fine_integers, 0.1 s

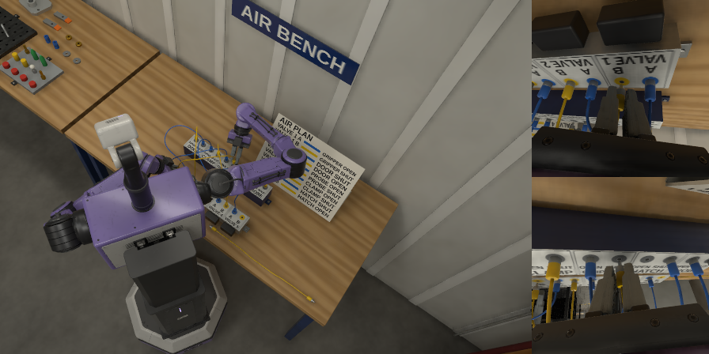R 288 -409 104, -47 38 -79, -63 -78 0, 13. L 338 -167 75, 11 -58 -80, 98 19 0, 13. Base. Camera -544 -9 1657, 40 -28 -87, -40 -91 11
28832,-40902,10430,-26274,9221,8897,1274,33795,-16674,7538,16530,20061,-5465,1266,0,0,0

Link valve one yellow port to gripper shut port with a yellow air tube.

28842,-40909,9611,-26279,9239,8887,0,33806,-16645,6563,16528,20066,-5467,0,13,1,3
